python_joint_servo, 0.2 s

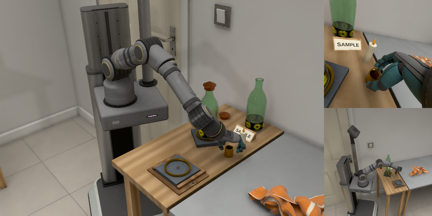R joints -24 53 -3 71 54 53 -70, 503 316 34, -32 14 -94, 41 91 0, 43, tips 13 12 104, 20 68 106, 5 67 105. Torso joints 501. Base. Camera 1392 -170 774, -84 23 -50, 28 96 -4
arm.servo_j([-0.415, 0.927, -0.057, 1.240, 0.951, 0.919, -1.221])
arm.gripper.move(0.043)
arm.move_thumb(0.013, 0.012, 0.104)
arm.move_index(0.020, 0.068, 0.106)
arm.move_middle(0.005, 0.067, 0.105)
torso.move(0.501)
base.move(0.000, 0.000, 0.000)

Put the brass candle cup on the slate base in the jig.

arm.servo_j([-0.413, 0.936, -0.053, 1.240, 0.954, 0.910, -1.230])
arm.gripper.move(0.035)
arm.move_thumb(0.013, 0.016, 0.104)
arm.move_index(0.020, 0.063, 0.106)
arm.move_middle(0.005, 0.062, 0.105)
